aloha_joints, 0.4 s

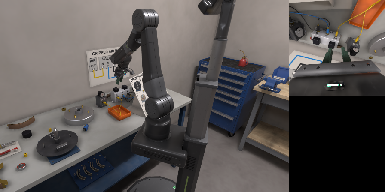R joints 30 25 100 -3 32 159, 451 -307 1066, 32 -21 -92, 15 97 -17, 30. Torso joints 527. Base. Camera -117 801 1568, 28 -85 -45, -94 -33 4
[0.522, 0.441, 1.742, -0.050, 0.566, 2.780, 0.27, 0.527, 0.000, 0.000, 0.000]

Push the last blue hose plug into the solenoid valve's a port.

[0.490, 0.389, 1.760, -0.063, 0.576, 2.748, 0.27, 0.527, 0.000, 0.000, 0.000]
